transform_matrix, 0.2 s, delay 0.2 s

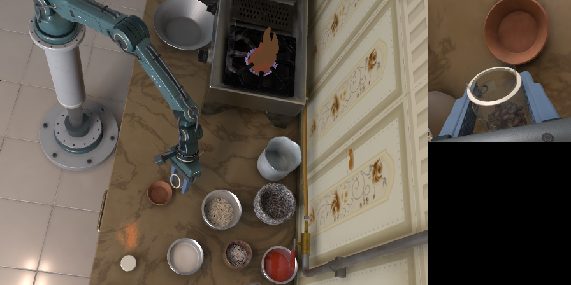R 629 -161 59, 21 -34 -92, -91 27 -31, 47. Camera 757 -597 1429, -8 41 -91, 80 57 18
matrix: -0.354 -0.912 0.208 0.629 -0.899 0.270 -0.344 -0.161 0.257 -0.309 -0.916 0.059; gripper: 0.047

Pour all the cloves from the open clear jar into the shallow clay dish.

matrix: -0.363 -0.848 0.387 0.627 -0.914 0.405 0.030 -0.164 -0.182 -0.343 -0.922 0.050; gripper: 0.044
